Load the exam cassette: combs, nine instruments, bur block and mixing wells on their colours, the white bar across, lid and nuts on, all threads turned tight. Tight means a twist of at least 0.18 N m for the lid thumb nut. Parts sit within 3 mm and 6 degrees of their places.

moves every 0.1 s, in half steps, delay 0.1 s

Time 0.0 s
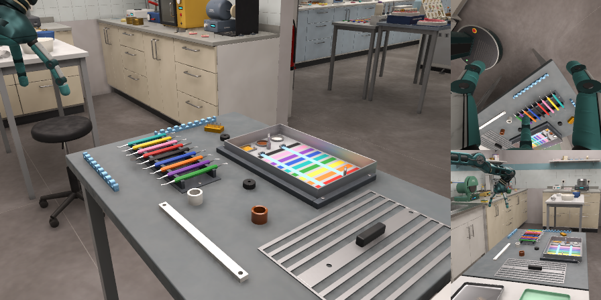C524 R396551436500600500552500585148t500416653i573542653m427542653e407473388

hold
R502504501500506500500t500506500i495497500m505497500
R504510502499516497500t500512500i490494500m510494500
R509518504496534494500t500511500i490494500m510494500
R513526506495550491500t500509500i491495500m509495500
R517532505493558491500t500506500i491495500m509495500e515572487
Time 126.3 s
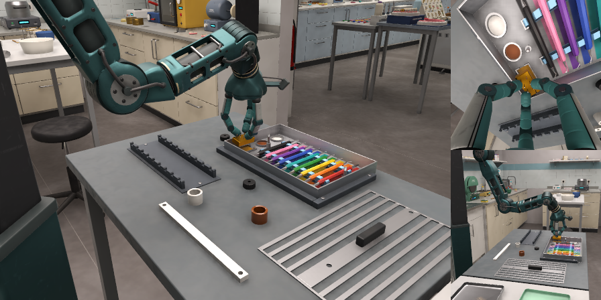C524 R509588468496600502461501408017t500484651i517510653m487507651e452542412

R498520504
R500514500
R501510498
hold
R501504498
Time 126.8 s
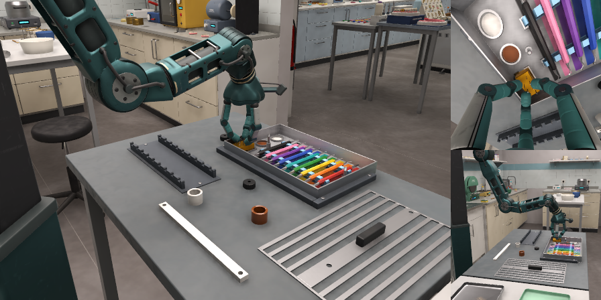C524 R509592468498600498461497408017t500484651i517510653m487507651e452542413

R500504500
R500504500
R500504500
hold
R500502500
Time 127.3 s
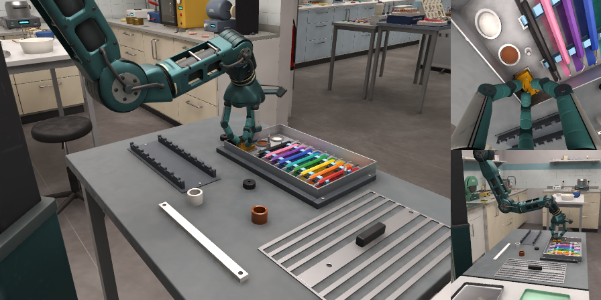C524 R509593468498600498461498408017t500484651i516510653m487507651e452542412

hold
hold
Rt500501500i493496497m502499499
Rt500498500i497498498m499501500
Rt500495501i501501499m495503501
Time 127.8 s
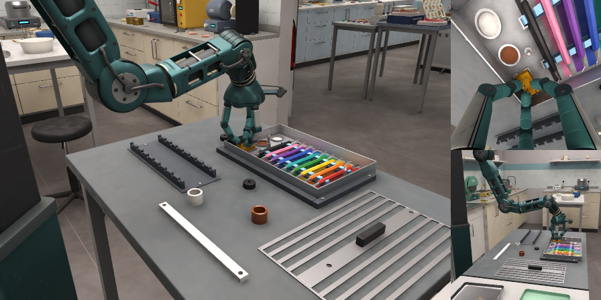C524 R509593468498600498461498408017t500483652i516509653m487508651e452542413

Rt500494501i503502499m494503501
Rt500495501m494503501
Rt500496501m494503501
Rm494503501
hold
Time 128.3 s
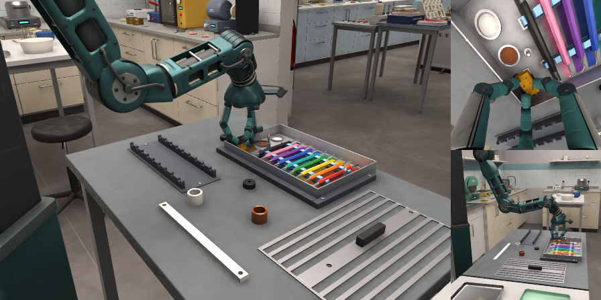C524 R510593468498600498461498408027t500477653i519511652m483510651e452542413

R497494501t500499500m495503502
R497484501m495503502
R494466493500502500500t500501500
R492450479498506499500m498501501
R482454455498510499500t500497500i504502501m498501500
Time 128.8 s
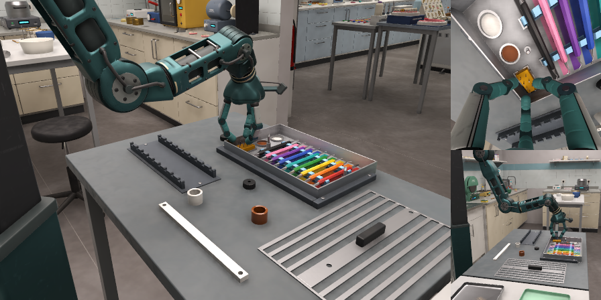C524 R509588467498600498460498408031t500477653i519511652m478513653e451543412

R471472426500516500500i504502500
R462490407500522500500m499500499
R459498399501524498500
R459500399501526498500
R459500399500528500500
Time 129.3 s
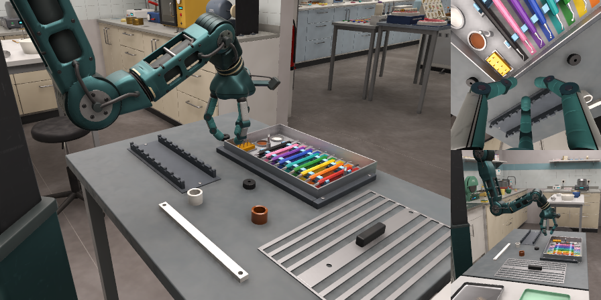C524 R500583446499600499445499416037t500473653i523513652m477513653e436548398

R460502402498530499500
R460502402498532499500
R461502400498536499500
R460500402500538500500
R465508415500534500500
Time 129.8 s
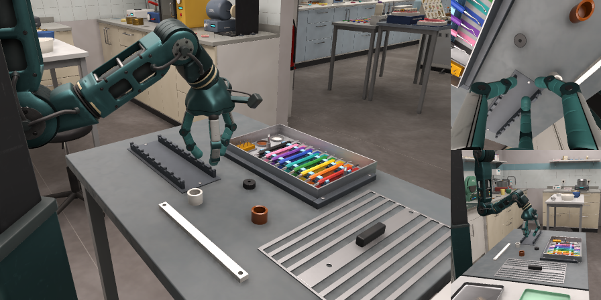C524 R490583421500600500423500436037t500473653i523513652m477514652e416548389

R474522434498528499500
R483532458498520499500
R493534482498510499500
R498524495
R501512498
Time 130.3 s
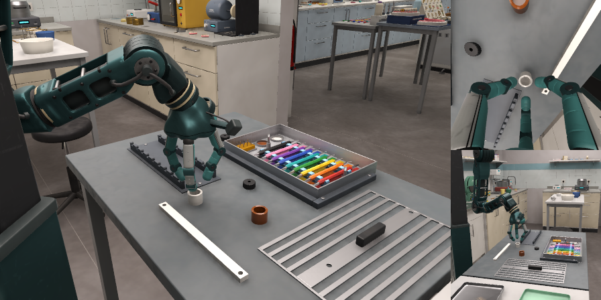C524 R484589408500600500413500452037t500473653i523513652m477514652e405547388

hold
hold
hold
R500508504
R499518506
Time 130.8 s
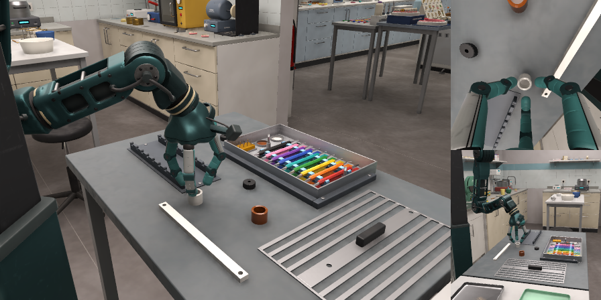C524 R484590408500600500413500451037t500473653i523513652m477514652e405547388

R498522504
R500518500
R500514500
R500510500
R500506500
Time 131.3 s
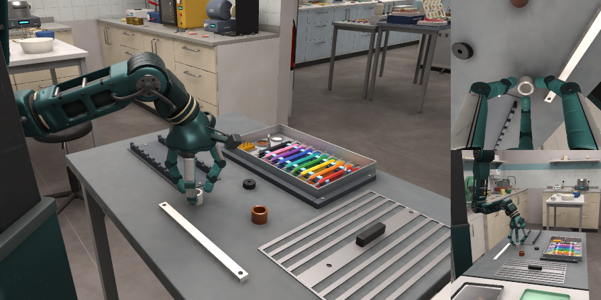C524 R484595409500600500413500451037t500473653i523513652m477514652e405546388

hold
hold
Rt500504500i498499500m502499500
Rt500506500i496498500m504498500
Rt500506500
Rt500505500i496498500m504498500
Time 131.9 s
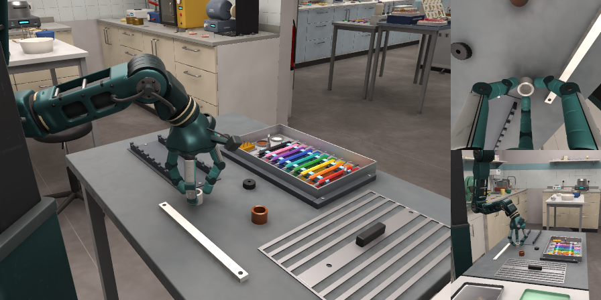C524 R484595409500600500413500451031t500478653i521512652m479512652e404546388

Ri496498500m504497500
Rt500502499i499499499m502499499
Rt500505497i495497497m506497497
hold
Rt500505498i495497498
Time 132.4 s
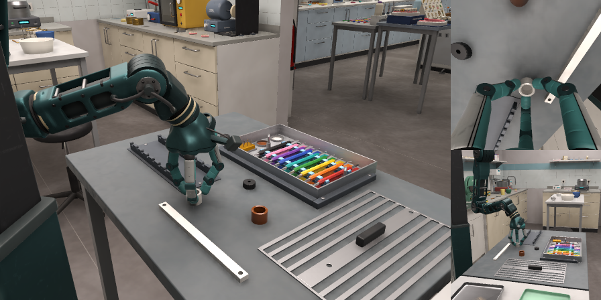C524 R484595409500600500413500451025t500481652i518511651m481511652e404546388

hold
hold
R500488500
R499474502
R501454503
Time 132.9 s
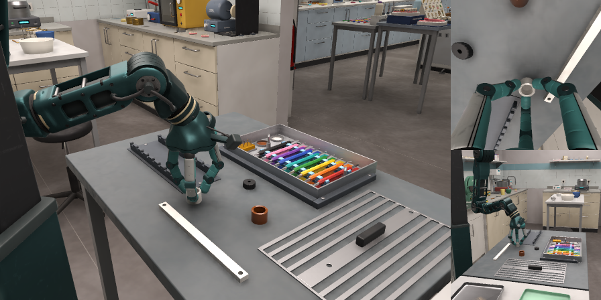C524 R484593409500600500413500451024t500481652i518511652m481511652e405546388

R505440509500498500500
R517442527501488503500
R531454548501478503500
R546474570502472501500
R555492585502468501500
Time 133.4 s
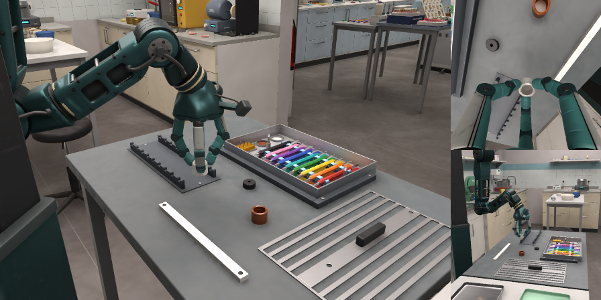C524 R490580418500600501420500440024t500481652i518511652m481511652e418549390

R557500590504468502500
R557500590504470502500
R557500590504474500500
R557500590504476500500
R556498587504478500500
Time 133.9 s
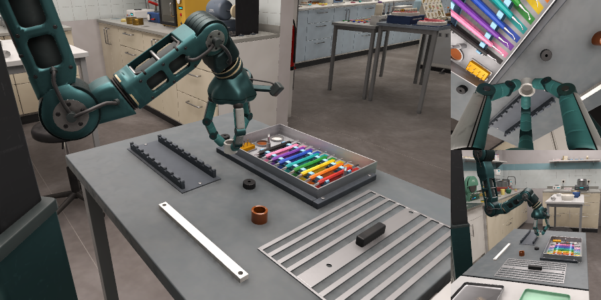C524 R505581441498600503438501422024t500481652i518511652m481511652e440547399

R556498587504478500500
R557500590504478500500
R557500590504480500500
R557498590505482498500
R557498590505482498500
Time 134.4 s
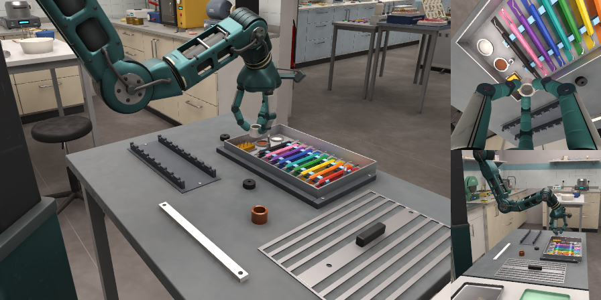C524 R520580465497600505454503411024t500481652i518511652m481511652e459539413

R557500586504484500500
R552504581504484500500
R542518564505488498500
R528532545503492497500
R515536522
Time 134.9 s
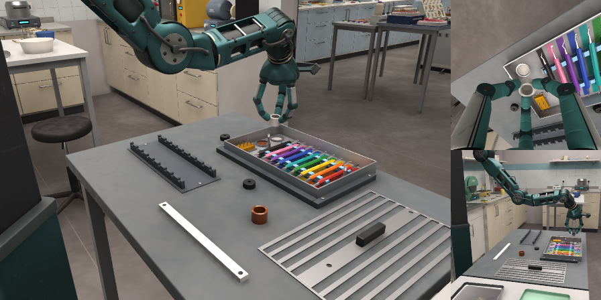C524 R532584483497600507465506406024t500481652i518511652m481511652e473526425

R504530506
R501518498
hold
hold
hold
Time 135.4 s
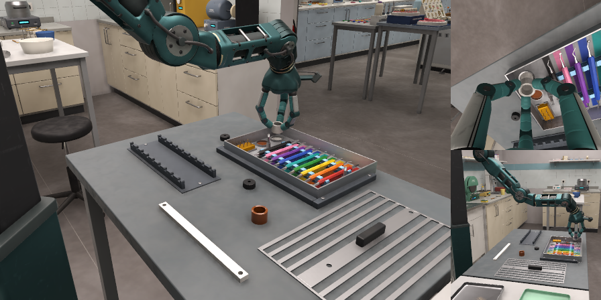C524 R533588484497600508465506406024t500481652i518511652m481511652e474525426

R500508504497500503500
R501518507494500504500
R501520507
R501520503
R500514500500500500500
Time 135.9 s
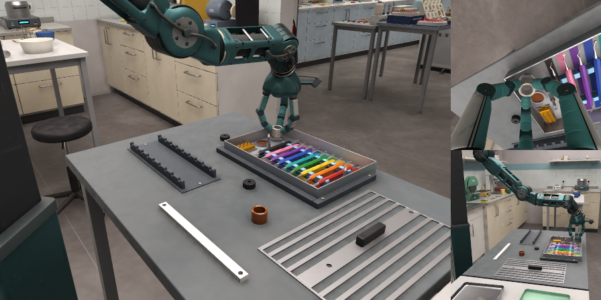C524 R533592485495600505465503406024t500481652i518511652m481511652e477522428

R499508497
R501504498
R501504498
hold
R500504500t500504499m506497498
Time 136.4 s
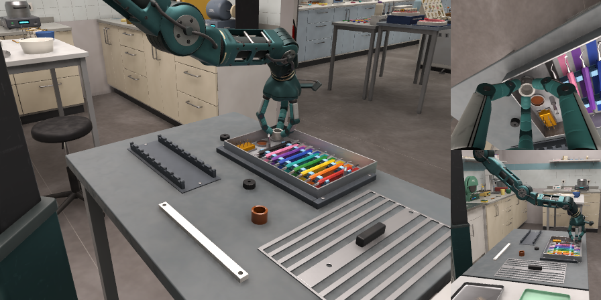C524 R533593485495600505465503406024t500481652i518511652m481511652e477521428

R500504500
R500504500
hold
hold
Rt500503499i497498499m505498498
Rt500501500i499499500m502499500
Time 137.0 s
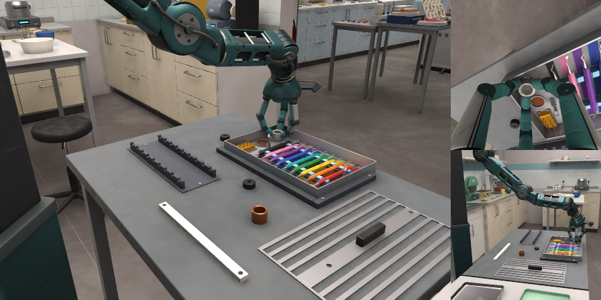C524 R533594485495600505465503406024t500481653i518511652m481511652e478521429

R500500500t500499500i501500500m499500500
Rt500499500i501501500m499501500
Rt500498500i502501500m498501500
Rt500497500i502501500m498501500
Ri502501500
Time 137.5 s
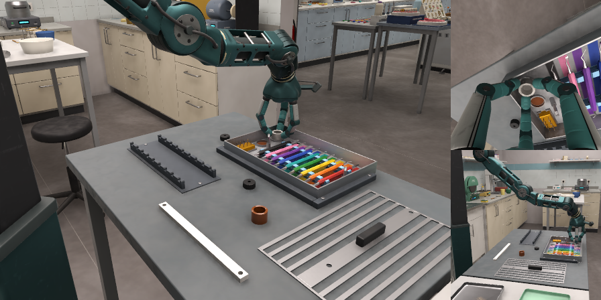C524 R533594485495600505465503406029t500479653i520511652m479512653e477521429

Rt500496500i501500500
Rt500496500i499500500m500500499
Rt500496500
hold
Rt500496500
R502498501t500496501
hold
R502496501
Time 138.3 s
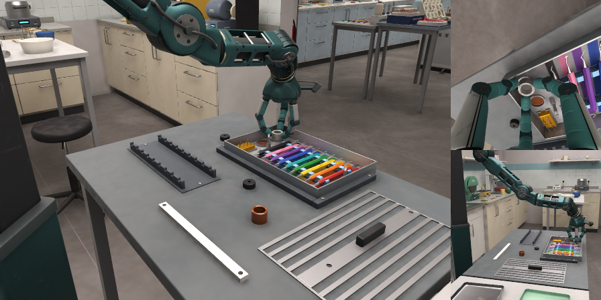C524 R533594485495600505465503406032t500475652i520512652m479512652e477521428

R499486502t500497501
R499472497
R496456485500502500500t500500501
R493446462500504500500t500500499i502501501m498501501
R486460431497510501500i503502501
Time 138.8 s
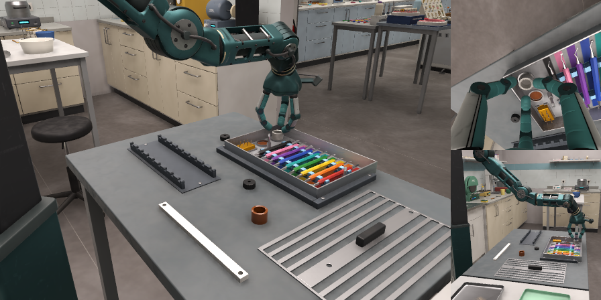C524 R533587483496600505464503407033t500473653i520512652m479512652e474526425

R481482404497514501500t500500499
R479496388497516501500
R480500386496518498500
R479502388496520498500
R479502388496520500500
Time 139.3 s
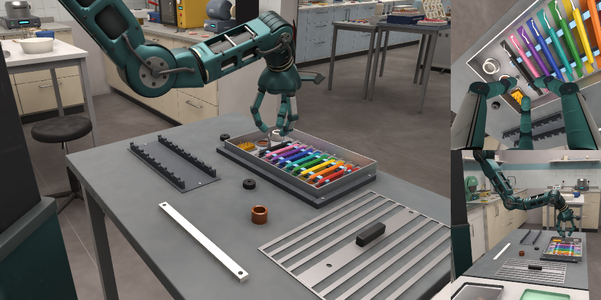C524 R528583457497600504452502412037t500473652i523513653m477513653e462539409

R479500388496522500500
R479500388496524500500
R479502388496526498500
R480502386498526499500
R479500388498528499500
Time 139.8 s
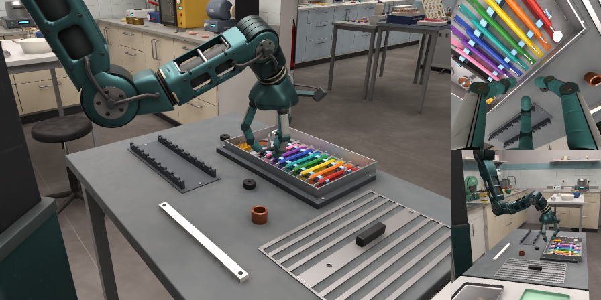C524 R522583428499600502434501425037t500473652i523513653m477513653e449546397

R479500388496530500500
R479502388496532500500
R481504394496532498500
R484514410496526498500
R487524433498520499500
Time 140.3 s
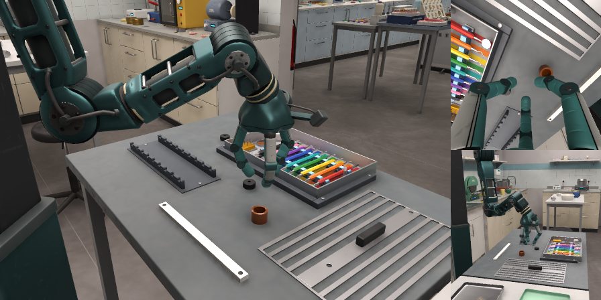C524 R516583400500600501416501445037t500473652i523513653m477513653e439548391

R493532462497512501500
R498530484
R499520497
hold
hold
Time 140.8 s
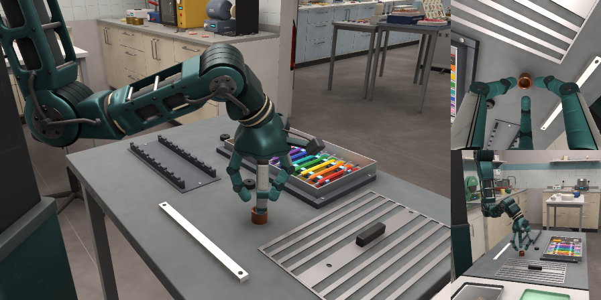C524 R515590393500600500413500451037t500473652i523513653m477513653e436548391

hold
R501510503501502498500
R500518504
R500522504
R501518503
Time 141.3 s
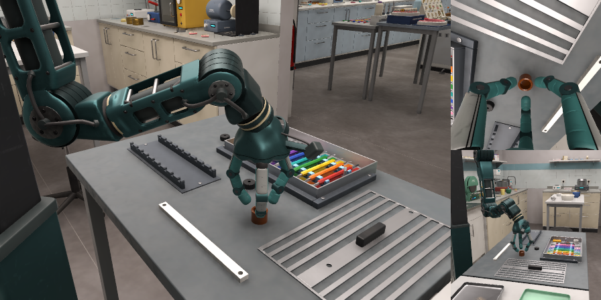C524 R515592393500600500412500452037t500473652i523513653m477513653e435549391

R500516500
R500510500
R500506500
hold
hold
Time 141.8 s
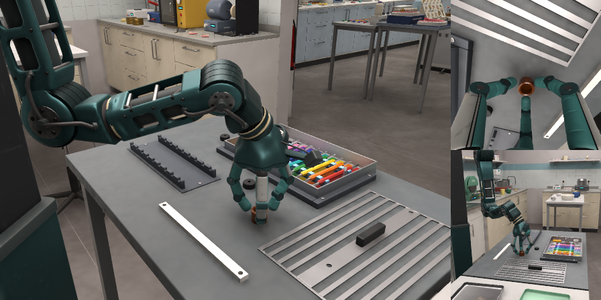C524 R515595393501600500412501452037t500473652i523513653m477513653e434549391

Rt500502501i497498500m503498500
Rt500504501i495497500m505497500
Rt500505500
Rt500506500i495497500m505497500
Rt500503499i497498499m503498499
Rt500504498i494497497m506497497
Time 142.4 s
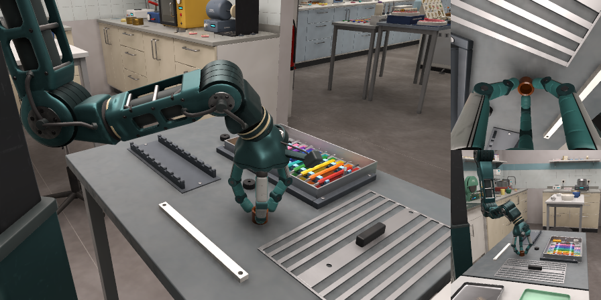C524 R515595393501600500412501452026t500478653i519511653m481511653e434549391

hold
hold
hold
R500486500
R500470500
R500448500
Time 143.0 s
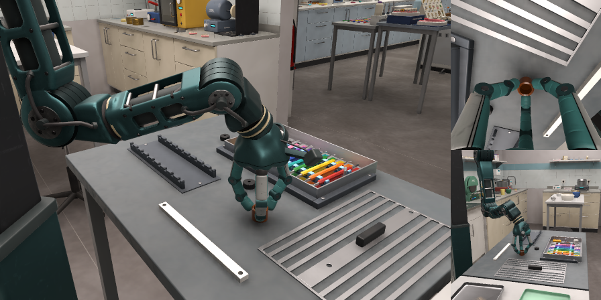C524 R515592393501600500412501452025t500479652i518510652m482510652e435549391

R501432507500496500500
R504434532499488502500
R504450561501478503500
R507472588503468503500
R510490607505460504500
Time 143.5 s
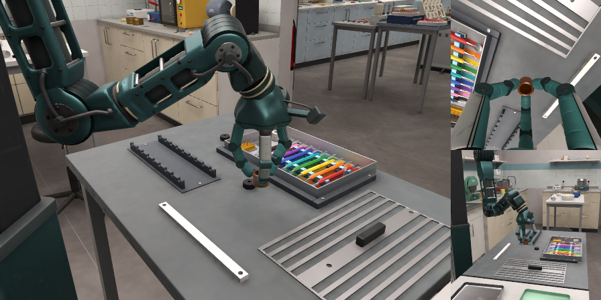C524 R516579404500600501420500440025t500479652i518510652m482510652e442548392

R512500614503458503500
R509500615504460502500
R509500615506462502500
R510500613506464502500
R512500614506464502500
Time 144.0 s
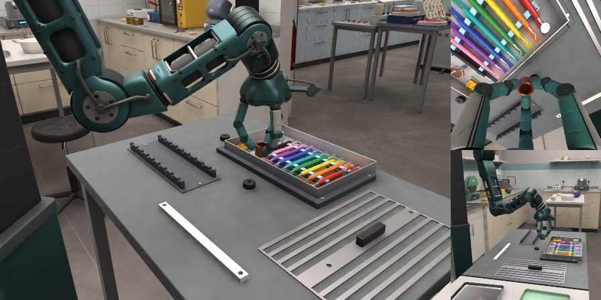C524 R519579434496600503446500416025t500479652i518510652m482510652e452544400

R512500614506466501500
R511498616506468501500
R509500615506470501500
R509502611506472502500
R508506602506476502500
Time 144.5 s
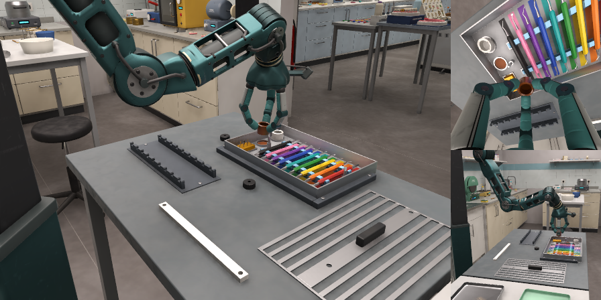C524 R522579464493600505473503404025t500479652i518510652m482510652e464537413

R508520578506482501500
R506538551504488500500
R503542523
R501534507
R498520499
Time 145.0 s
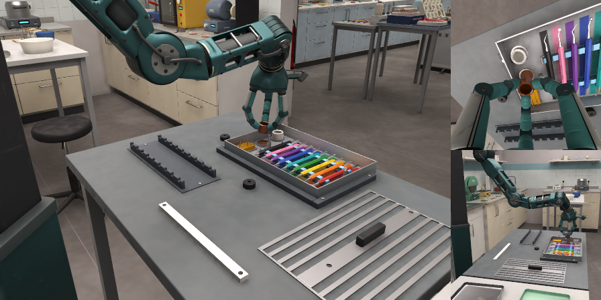C524 R523587477492599506482505402025t500479652i518510652m482510652e469532420

R499508497
hold
hold
R500510500502500501500
R499518502501502503500
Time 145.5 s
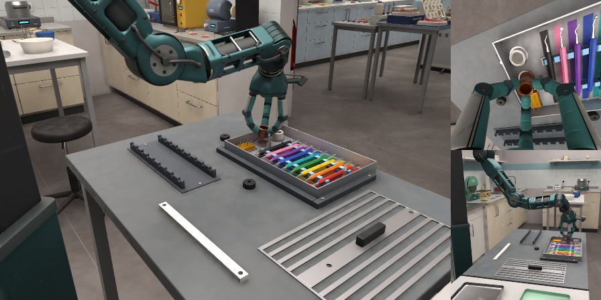C524 R523589476492599507482506402025t500479652i518510652m482510652e469532419

R499522502
R501518503
R500514500
R500508500
R501506498
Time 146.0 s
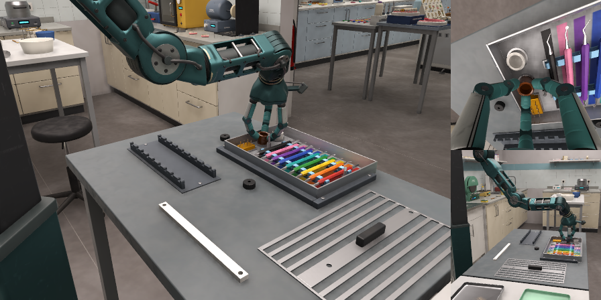C524 R523593477491599507481506402025t500479652i518510652m482510652e469532420

hold
R503502499
R500502500
R500504500
R500504500
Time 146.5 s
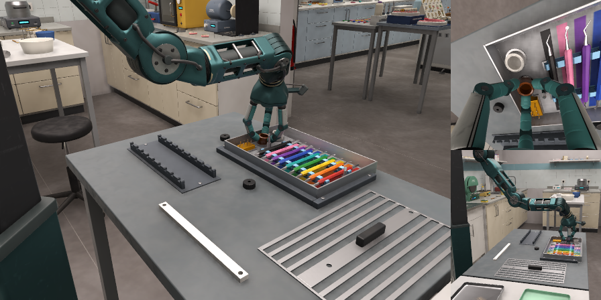C524 R523594476491599507481506402025t500479652i518510652m482510652e469532420

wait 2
Rt500501499i498499499m502498499
Rt500501500i500500501m501500500
Rt500499500i501500500m499500500
Rt500498500i501501500m499501500
Rt500498500i502501500m498501500
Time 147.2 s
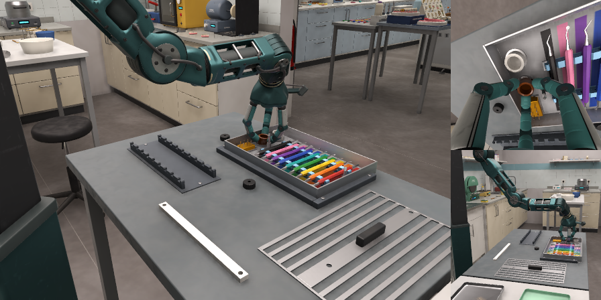C524 R523594476491599507481506402028t500477652i519511652m481511653e469532420

hold
Ri501501500
hold
Ri501501500
R500498500t500499500m499500500
hold
R500496500
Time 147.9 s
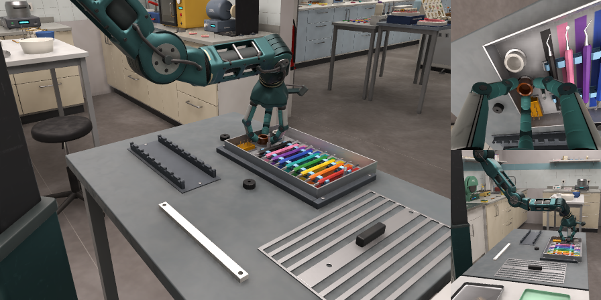C524 R523594476491599507481506402032t500476652i521512653m479512653e469532420

R500492500
R498486499
R498472499
R498456499
R500454500
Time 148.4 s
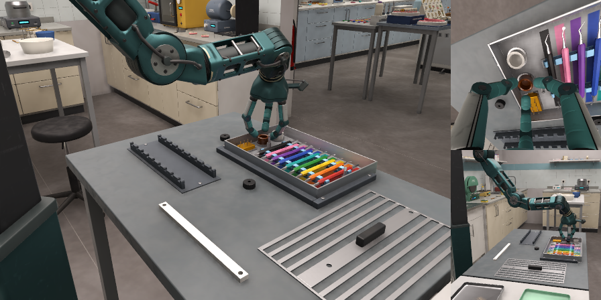C524 R523588476491599508481506402032t500475652i521512653m479512653e469532419

R500464500
R500480500
R500492500
hold
hold
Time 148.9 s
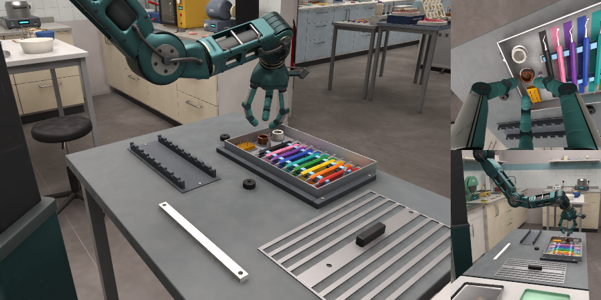C524 R523583476491599507481506402032t500475652i521512653m479512653e469532419

Rt500497502i503502501m497502501
Rt500483505i515509504m485509504
Rt500464505i533519504m467519504
Rt500453500i544525500m456525500
Rt500460496i538522496m462522496
Rt500474495
Rt500486497
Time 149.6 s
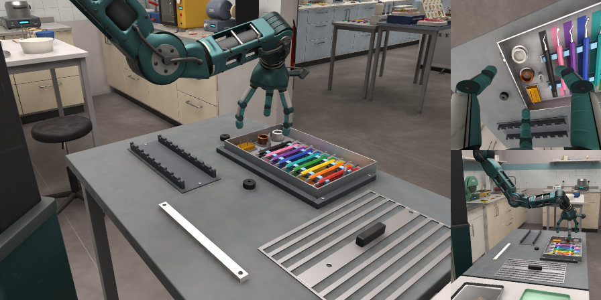C524 R523583476491599507481506402143t500421654i569540654m431540654e469532419

hold
hold
Rt500501500
R499496497t500511500i496498500m504498500
R497488492t500513500i491495500m509495500
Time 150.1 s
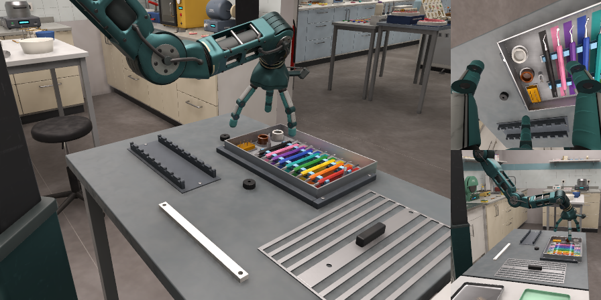C524 R523583476491599507481506402148t500415653i572542653m428542653e469532419

R492486479t500511500i490494500m510494500
R484488461500502500500t500508499i491495499m509495499
R479492443498504499500i491495499m509495499
R474494430498506499500t500505500i491495500m509495500
R471498422498506499500t500505500i490494500m510494500
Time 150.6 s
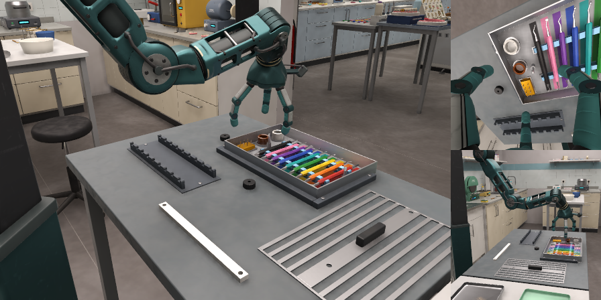C524 R520580467492599507479505402118t500431652i558533652m442533652e463538413

R470500419496506498500t500507500i489494500m511494500
R470500417496508498500t500508500i490494500m510494500
R470500417496508498500t500508500i490494500m510494500
R469502415496510500500t500508500i490494497m510494497
R469502415496512500500t500508500i490494493m510494493
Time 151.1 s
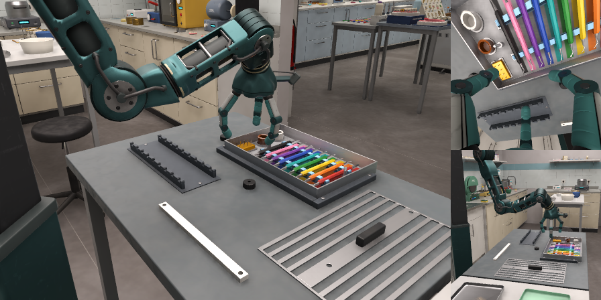C524 R512580446495600506473504404088t500442653i543525652m457525652e451545401

R469500417496512498500t500509500i490494489m510494489
R470500417496514498500t500510500i489494487m511494487
R470500417496516498500t500512494i490494490m510494490
R469502417496516500500t500512490i491495495m509495495
R469502417496518500500t500511486i497499498m503499498
